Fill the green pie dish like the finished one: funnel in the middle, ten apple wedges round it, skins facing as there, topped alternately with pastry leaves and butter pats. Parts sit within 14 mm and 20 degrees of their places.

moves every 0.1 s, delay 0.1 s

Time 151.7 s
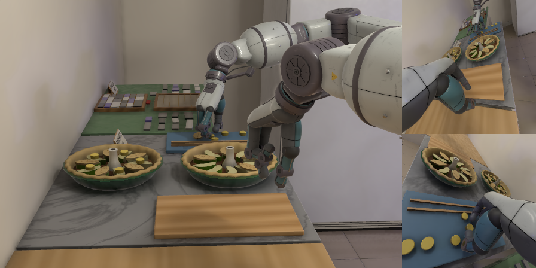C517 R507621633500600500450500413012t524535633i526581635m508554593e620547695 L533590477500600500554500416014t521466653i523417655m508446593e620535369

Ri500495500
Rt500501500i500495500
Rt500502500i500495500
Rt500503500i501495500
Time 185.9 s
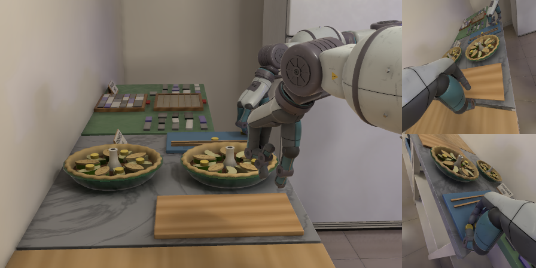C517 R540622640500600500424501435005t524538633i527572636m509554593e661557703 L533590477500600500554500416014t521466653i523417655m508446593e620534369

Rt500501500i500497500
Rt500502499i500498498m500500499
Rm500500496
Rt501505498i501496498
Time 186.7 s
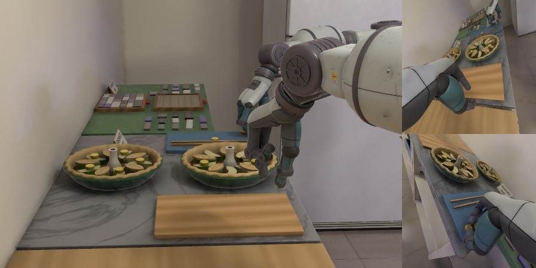C517 R540620640500600500424500436005t524538634i527571636m509554586e661557703 L533590477500600500554500416014t521466653i523417655m508446593e620534369

R495489477500507500500
R492488464500509500500
R489488451500513500500
R487488441500516500500
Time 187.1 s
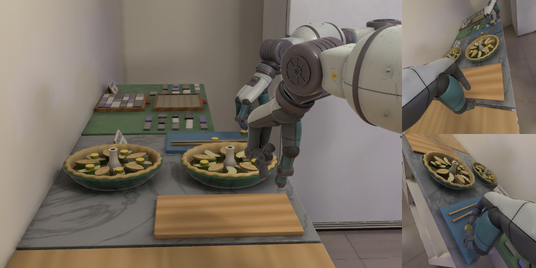C517 R538616630500600500418500443005t524538634i527571636m509554585e657556703 L533590477500600500554500416014t521466653i523417655m508446593e620534369

R486489434500518501500
R486490432500519501500e435483488
R486492433500519501500e429480482 Le500502500
R486494436500518501500e426478476
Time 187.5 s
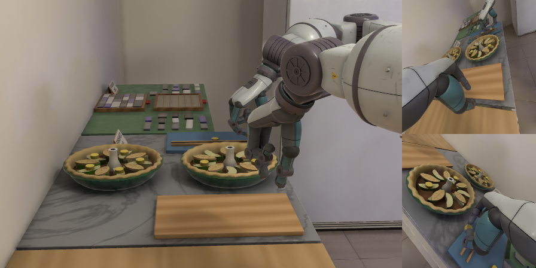C517 R532611604501600500406501466005t524538634i527571636m509554585e636551700 L533590477500600500554500416014t521466653i523417655m508446593e620534369

R488499445500515501500
R490499455500513501500
R494501469500509500500
R497501481499505500500
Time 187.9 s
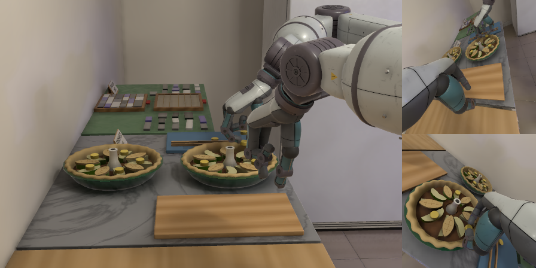C517 R527611582500600501401500487005t524538634i527571636m509554585e605543688 L533590477500600500554500416014t521466653i523417655m508446593e620535369

R498500492
hold
hold
R500501500
hold
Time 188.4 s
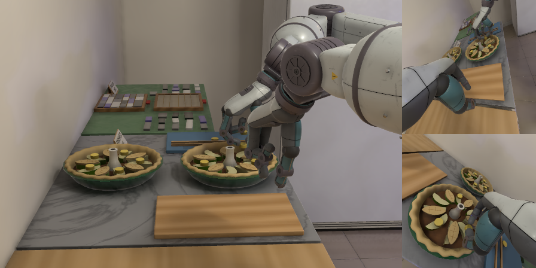C517 R526610580500600500401500488005t524538634i527571636m509554585e602543687 L533590477500600500554500416014t521466653i523417655m508446593e620535369

R500500500500501500500
R500501500
R499507500
R497513500
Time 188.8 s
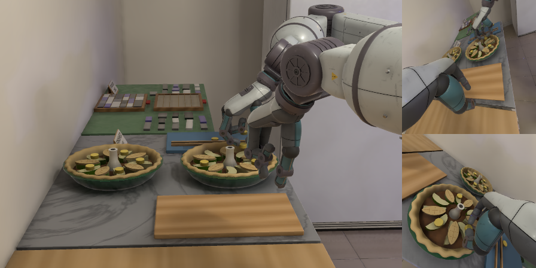C517 R526611579500600500401500489005t524538634i527571636m509554585e602543686 L533590477500600500554500416014t521466653i523417655m508446593e620535369

R497513501
R498509500
R500504500
hold
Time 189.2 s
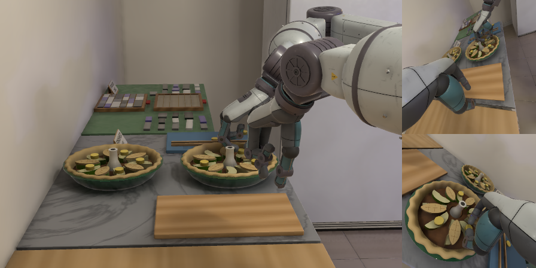C517 R525615580500600500401500489005t524538634i527571636m509554585e601545686 L533590477500600500554500416014t521466653i523417655m508446593e620535369

hold
R500501500
Re500496500
hold
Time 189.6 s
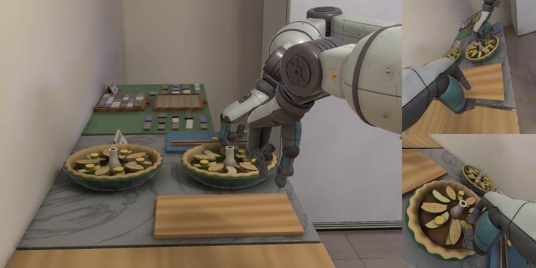C517 R525615580500600500401500489005t524538634i527571636m509554585e601545686 L533590477500600500554500416014t521466653i523417655m508446593e620535369

hold
hold
Rt500502499i500498499
R500500500t500500501i500499500
Rt500499500i500501500
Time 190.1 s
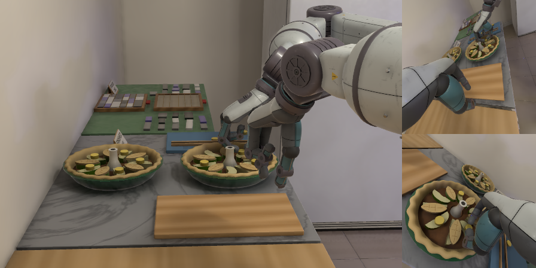C517 R525615580500600500401500489005t524538634i527571636m509554585e601544686 L533590477500600500554500416014t521466653i523417655m508446593e620534369

Rt500499500
Rt500498500i500502500
Rt500497500i499507500m500500503
Rt500495500i499509499m500500506
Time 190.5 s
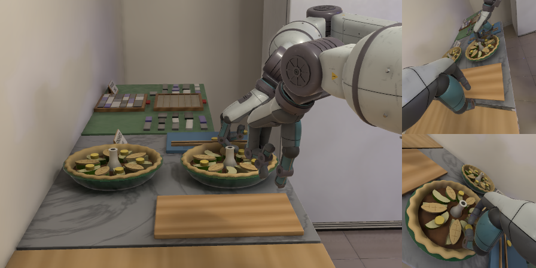C517 R525615580500600500401500489006t524537634i527572636m509554585e601544686 L533590477500600500554500416014t521466653i523417655m508446593e620534369

R500499500t500497499m500500506
R500497500t500499499m500500504
R500494501t500502500m500500503
R501492506
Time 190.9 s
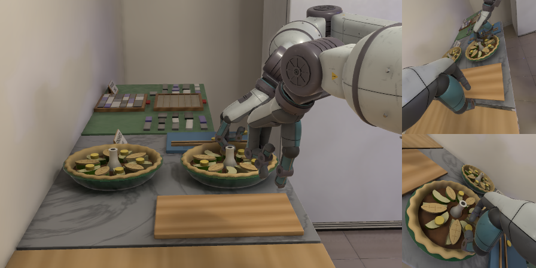C517 R525615580500600500401500489014t524533633i526581635m509554591e602544686 L533590477500600500554500416014t521466653i523417655m508446593e620534369

R502493513501501500500
R504495525
R505496537500502500500
R508498553500503500500
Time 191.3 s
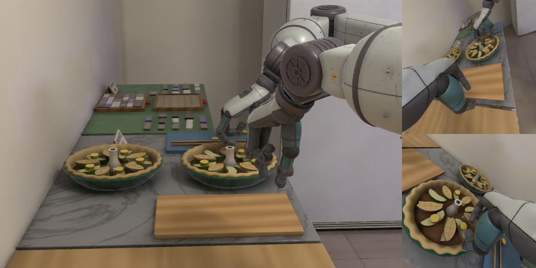C517 R526612586500600501401500490013t524535634i526581635m509554593e611545691 L533590477500600500554500416014t521466653i523417655m508446593e620534369

R510500563500503500500
R511502570500503500500
R511502571500503500500
R511503570500503499500
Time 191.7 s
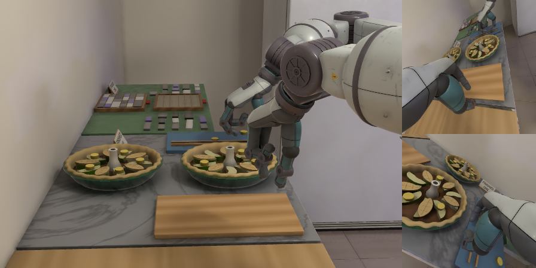C517 R531612612500600500400500494013t524535634i526581635m509554593e637551700 L533590477500600500554501416014t521466653i523417655m508446593e620535369

R510504567500503499500
R508503559500503500500e548514505 Le500500499
R507504548501503500500
R505503532
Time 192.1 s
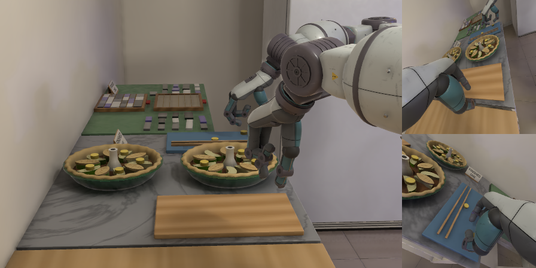C517 R535614637500600500400500498013t524535634i526581635m509554593e658557703 L533590477500600500554501416014t521466653i523417655m508446593e620535369

R503502520
R501501509
hold
hold
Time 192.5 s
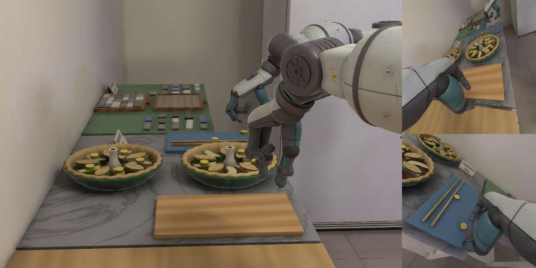C517 R536614644500600500400500499013t524535634i526581635m509554593e662557703 L533590477500600500554500416014t521466653i523417655m508446593e620535369

hold
R499505498t500497500i499503500
R497511497
R495515496499500500500
R494514495i500501500
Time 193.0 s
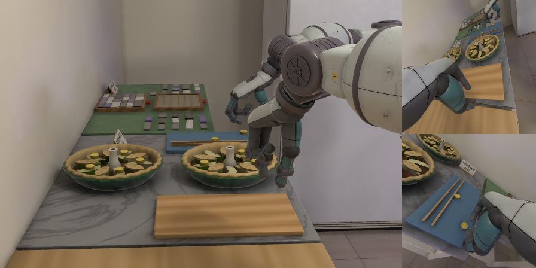C517 R535617644500600501400500499016t524532633i525584635m509554593e660557703 L533590477500600500554500416014t521466653i523417655m508446593e620535369

R495512495
R496510496
hold
hold
